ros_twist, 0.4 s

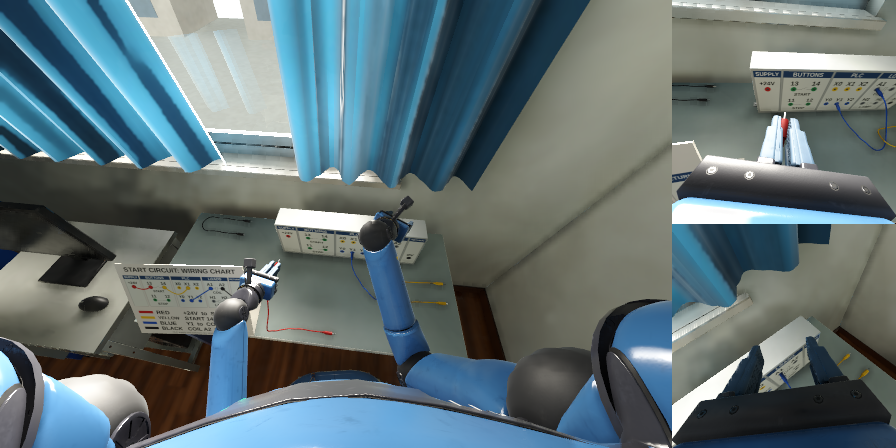R 551 -227 366, 64 -52 -57, -64 -77 -1, 60. L 462 176 264, 81 -24 -53, -33 -94 -8, 11. Base. Camera 105 -4 940, 61 -3 -79, -5 -100 0

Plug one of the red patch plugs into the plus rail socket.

right_twist: {linear: {x: 0.000, y: 0.000, z: 0.000}, angular: {x: 0.00, y: 0.00, z: 0.00}}
right_gripper: {position: 0.060}
left_twist: {linear: {x: 0.178, y: 0.004, z: -0.142}, angular: {x: -0.15, y: 0.05, z: 0.27}}
left_gripper: {position: 0.000}
cmd_vel: {linear: {x: 0.000, y: 0.000}, angular: {z: 0.000}}
